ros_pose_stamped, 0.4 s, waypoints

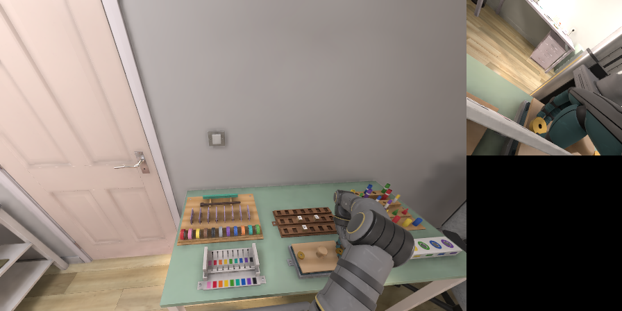R 313 -309 63, 0 0 -100, -95 31 0, 22, tips 10 20 105, 17 55 106, 4 54 106. Base. Camera 29 150 724, 84 -8 -53, -9 -100 0
pose: {position: {x: 0.3132, y: -0.3089, z: 0.0629}, orientation: {x: 0.589, y: -0.808, z: 0.000, w: 0.001}}
gripper: {position: 0.0217}
thumb: {thumb_x: 0.0101, thumb_y: 0.0200, thumb_z: 0.1048}
index: {index_x: 0.0172, index_y: 0.0549, index_z: 0.1056}
middle: {middle_x: 0.0037, middle_y: 0.0538, middle_z: 0.1056}
base: {forward: 0.0000, left: 0.0000, turn_left: 0.000}

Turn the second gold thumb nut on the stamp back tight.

pose: {position: {x: 0.3133, y: -0.3084, z: 0.0630}, orientation: {x: 0.686, y: -0.728, z: 0.000, w: 0.001}}
gripper: {position: 0.0298}
thumb: {thumb_x: 0.0110, thumb_y: 0.0156, thumb_z: 0.1048}
index: {index_x: 0.0174, index_y: 0.0605, index_z: 0.1055}
middle: {middle_x: 0.0036, middle_y: 0.0600, middle_z: 0.1055}
base: {forward: -0.0001, left: 0.0005, turn_left: 0.000}
